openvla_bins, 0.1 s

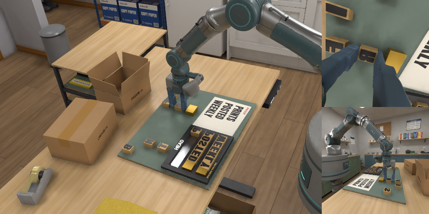R 93 -1 1524, 10 78 62, 86 24 -45, 35. Base. Camera 982, -10 -78 -62

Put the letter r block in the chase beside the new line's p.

127 121 122 129 127 129 71 128 128 128
